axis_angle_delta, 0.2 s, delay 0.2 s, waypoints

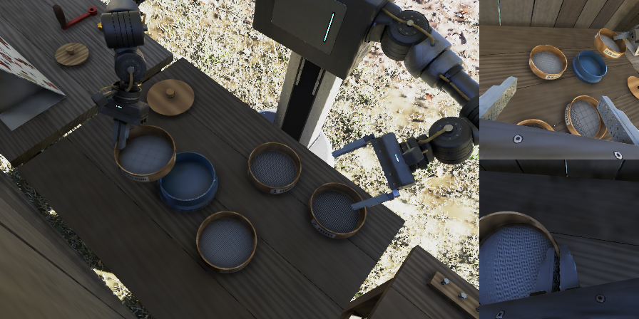R 721 -164 949, 54 17 -83, 30 -95 0, 5. L 518 353 1083, 61 -56 -56, -58 -79 17, 110. Camera 985 360 1763, -45 -27 -85, -61 79 7

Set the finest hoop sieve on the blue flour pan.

right position: -3.6 8.2 -2.3; rotation: 0.54 -0.24 -0.81 0.4; gripper: 0.0
left position: 0.0 0.0 0.0
